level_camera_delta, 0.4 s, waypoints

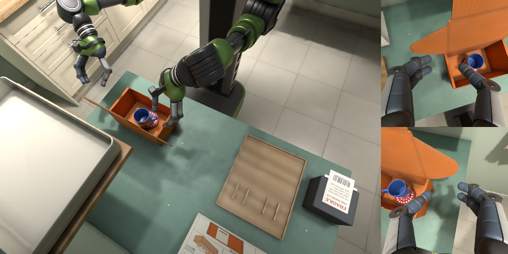R -382 566 442, -19 72 -67, -98 -7 19, 50, tips 0 -33 146, 12 33 147, -12 33 147. L -117 544 281, -39 84 -37, -65 3 76, 51, tips 0 36 146, 12 -33 147, -12 -32 147. Base. Camera 753, -5 91 40, 100 5 0

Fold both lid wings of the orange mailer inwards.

R491461421508452507494t500502500i500497500m500496499 L487483431483549507491t500496499i500504500m500503500 B500500500
